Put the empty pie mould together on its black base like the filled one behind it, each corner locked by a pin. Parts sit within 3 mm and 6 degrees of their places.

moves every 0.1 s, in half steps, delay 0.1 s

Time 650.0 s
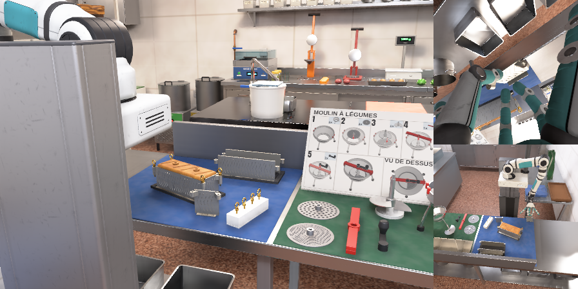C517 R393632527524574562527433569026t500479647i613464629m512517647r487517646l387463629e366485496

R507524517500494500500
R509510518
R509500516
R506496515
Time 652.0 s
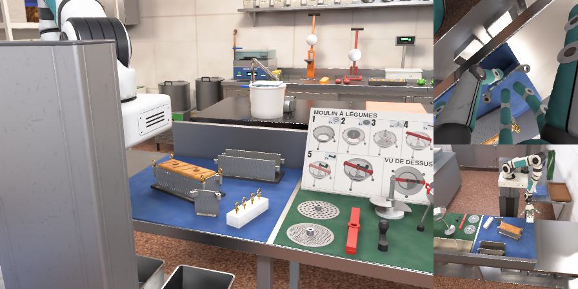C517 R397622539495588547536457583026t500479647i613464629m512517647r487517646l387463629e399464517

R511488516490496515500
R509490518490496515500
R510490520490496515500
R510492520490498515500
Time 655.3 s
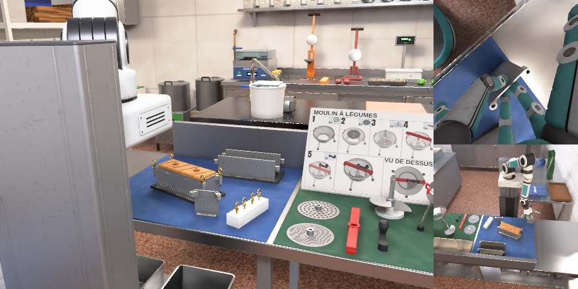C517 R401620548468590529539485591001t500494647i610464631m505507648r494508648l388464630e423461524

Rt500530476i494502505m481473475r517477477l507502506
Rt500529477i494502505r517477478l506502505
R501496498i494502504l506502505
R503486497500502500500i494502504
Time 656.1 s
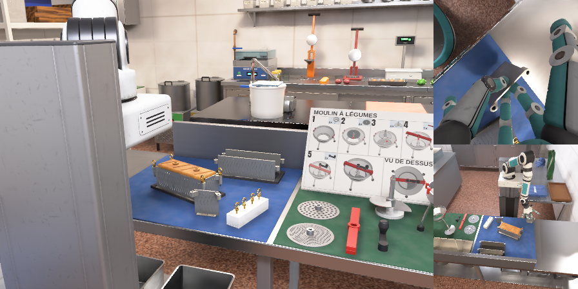C517 R404613550470590531543484589000t500495646i595469642m505507648r494508647l399467640e427453519

R563428538509524495500i495502502m481473475
R570430540509526495500
R574436541509528495500
R582446539507530494500
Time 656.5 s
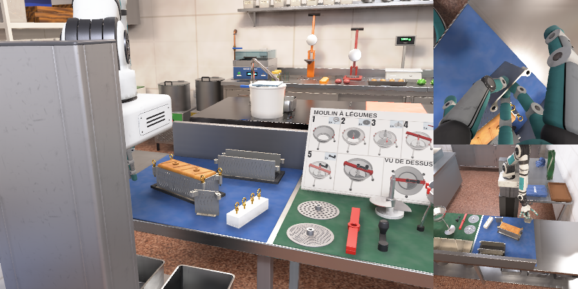C517 R418598559480589541558477578000t500495646i589471645m505507648r494508647l400467640e435442510

R590456537505532494500
R597468532503532497500
R600480527499534498500
R603490524498534499500m481472474r517478479l501500501
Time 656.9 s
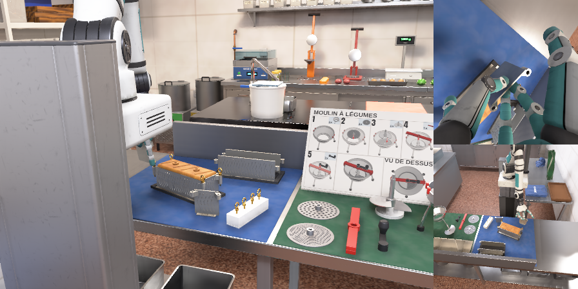C517 R438590567492588547573474563000t500495646i589471645m505507648r494508647l400467640e443438505

R606498519497534497500
R607500519498534499500
R607500517498534499500
R607500517498534501500
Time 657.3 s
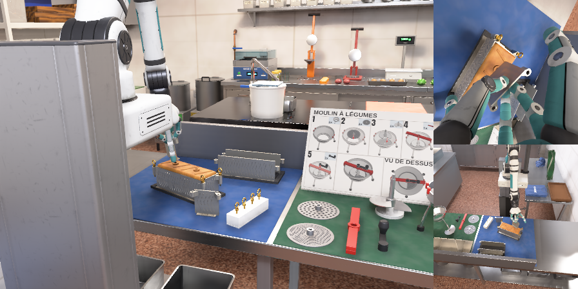C517 R460590572504589545587475543000t500495646i589471645m505507648r494508647l402468641e452440506

R607500517498534501500
R607500519499532502500
R607500517499532502500
R607498519499532502500m480472473
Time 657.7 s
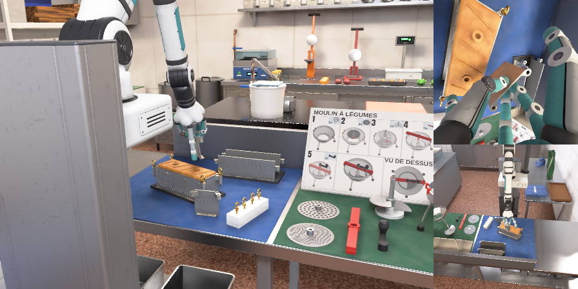C517 R483591576513590541595477521000t500495646i589471645m505507648r494508647l402468641e461444507

R608498521501532502500
R611496522503530503500
R610496520503530503500
R610496520503528503500
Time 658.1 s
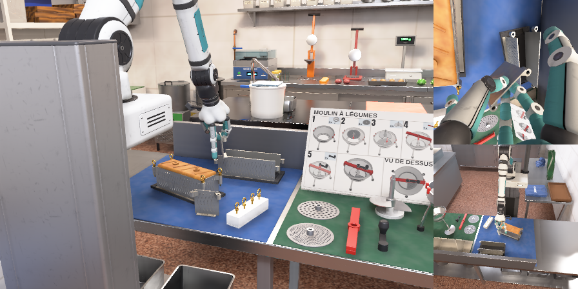C517 R506591581520590538598479499000t500495646i589471645m505507648r494508647l402468641e470449509

R609496523503528503500
R607496525505528503500t499528478
R605494526506526500500
R604494528507524502500
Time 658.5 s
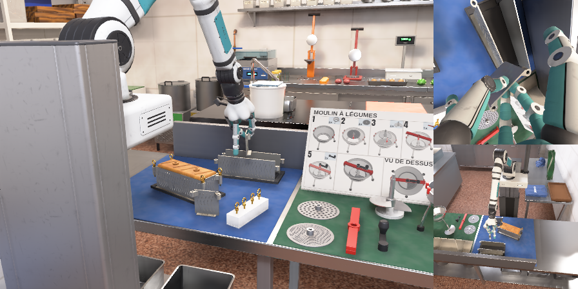C517 R528591587525590536596482478000t500495646i589471645m505507648r494508647l402468641e479456510

R601496531507524502500
R589508528507520504500
R571522521506516505500t499528478m480471472r517479480
R543528511503512503500
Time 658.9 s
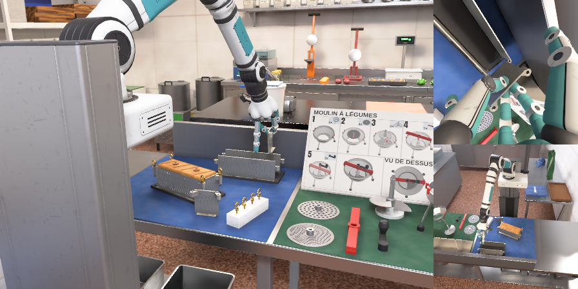C517 R549592593528589535592487463000t500495646i589471645m505507648r494508647l402468641e488467512

R518524503
R502512499
R499502498
hold
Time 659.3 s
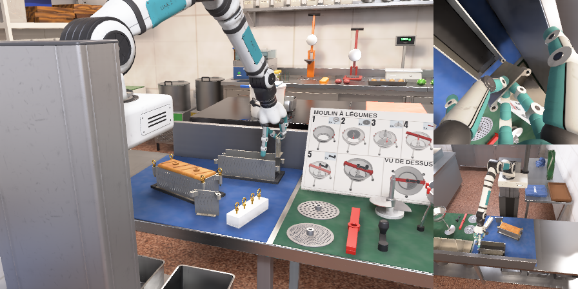C517 R553597594528589535590488459000t500495646i589471645m505507648r494508647l402468641e489471514

hold
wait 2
R498498499t499528478m479471471
R496498499t499528479
Rt499528479
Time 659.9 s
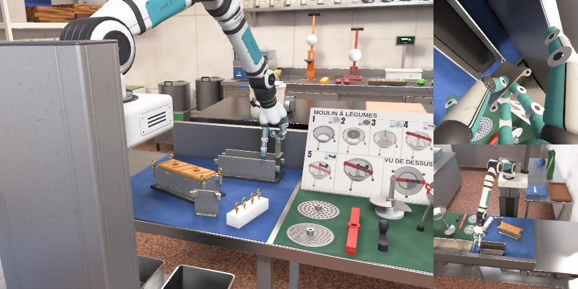C517 R553597594528589535590488459000t500495646i589471645m505507648r494508647l402468641e489471514

Rt499528478
Rt499528478
Rt499528478r517480481
R501500498501500502500t499528478m479471470
R503508495502500506500t499528478
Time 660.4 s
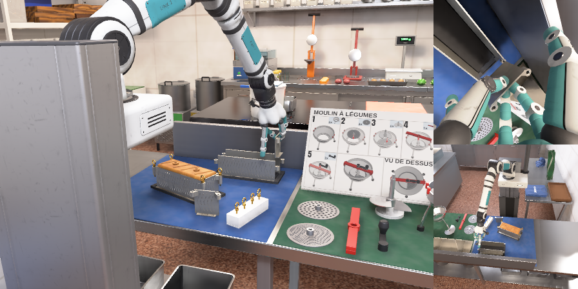C517 R552597594528589535590488459000t500495646i589471645m505507648r494508647l402468641e489471514

R503520495502502508500t498528478
R501532498t498528478
R499546498t498528478m479470470
R498560499t498528478
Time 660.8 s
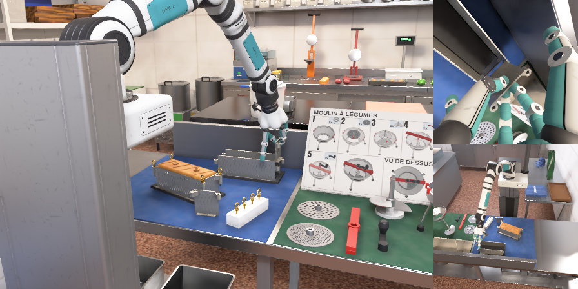C517 R553604594525590536590491458000t500495646i589471645m505507648r494508647l402468641e491476515

R497562497t498528478
R499550498t498528478
R499534498t498528478
R499524496t498528478
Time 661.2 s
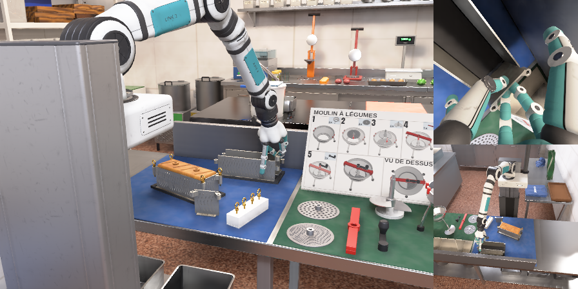C517 R553615594525590535590491458000t500495646i589471645m505507648r494508647l402468641e493485517

R497520497499498498500t498528478m479470469
R498516499499500496500t498528478
R496512499499500496500t498528478
Rt498528478m478470469
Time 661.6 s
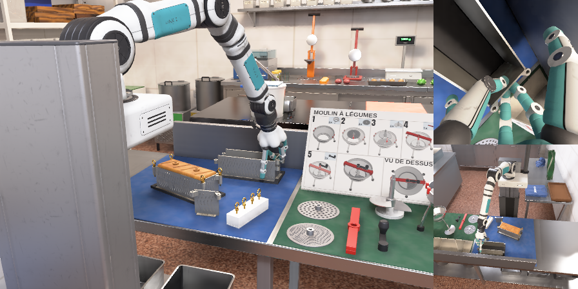C517 R553618595527590536590489459000t500495646i589471645m505507648r494508647l402468641e493487518

Rt498528478r517480482
R498508492t498528478
Rt498528478
R498504492t498528478
R498500492t498528478m478470468r516481482
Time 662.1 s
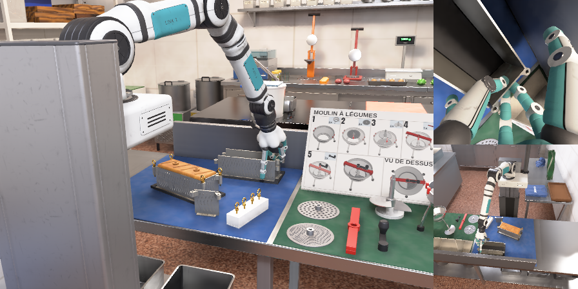C517 R553618595527589535590489459000t500495646i589471645m505507648r494508647l402468641e493487518

R498496492t498527478
R498492494t498527478
R499490496t498527478
Rt498527479
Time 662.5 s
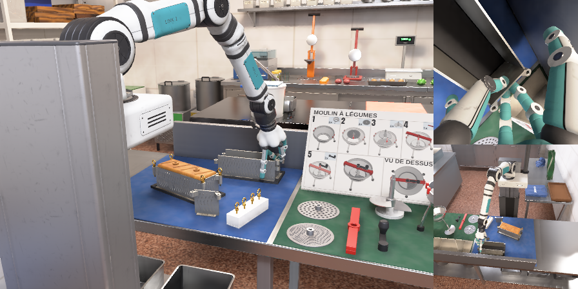C517 R553617594527590535590489459000t500495646i589471645m505507648r494508647l402468641e493486518

Rt498527479
Rt498527479
Rt498527479
Rt498527479
R501498498502500501500t498527479r517481482
R501502498t498527479
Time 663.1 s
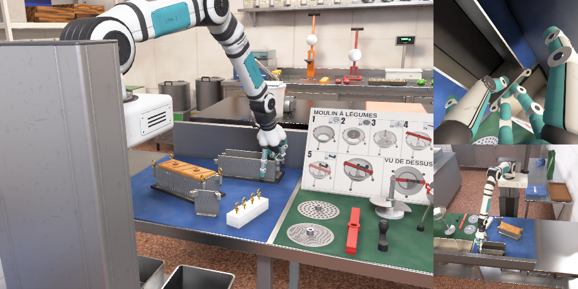C517 R553617594526590536590490459000t500495646i589471645m505507648r494508647l402468641e493486517

R499506498t498527479m478469467
R498508499t498527479
R498508499501500498500t498527479
R498506499t497527479
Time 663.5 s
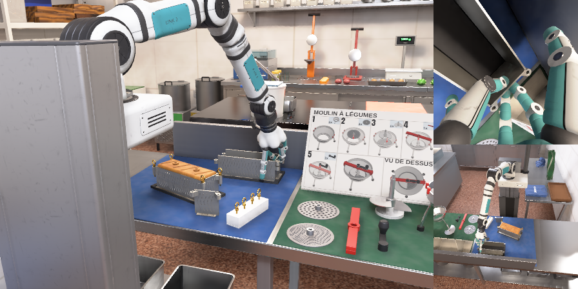C517 R553619594527589536590490458000t500495646i589471645m505507648r494508647l402468641e493487518

Rt497527479
Rt497527479
Rt497527479
Rt497527479
R499500498t499514491m487482486r509490492
Rt500499500m500499500r500499500l499500500
Rm500501500r500501500
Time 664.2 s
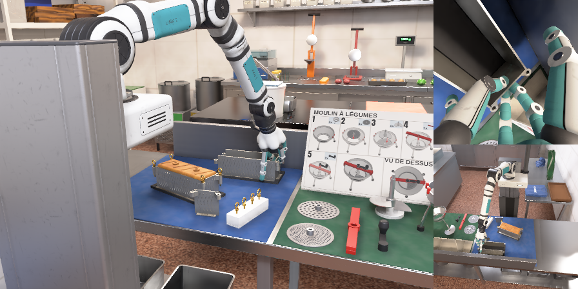C517 R552619594527589536590489458001t500494647i589471645m505508648r493508648l402468641e493487518

hold
Rt500500499m500500499r500500499
Rt500499499i502499499m500500499r500500499
Rt500495499i503499499m502503499r498503499
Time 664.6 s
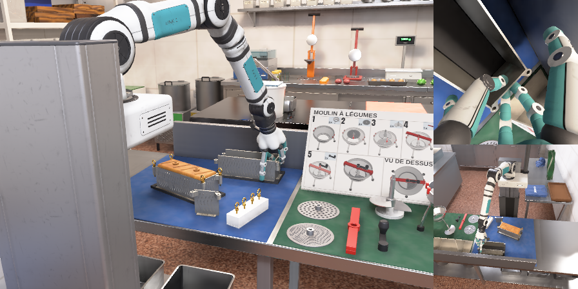C517 R552619594527589536590489458005t500492646i589471645m506510648r492510648l402468641e493488518

Rt500490500i513496493m504505499r497505499l492498494
Rt500487500i516495490m505506499r495508499l490497492
Ri515495490m505506499l490497492
Ri510496492r498504500l492497493
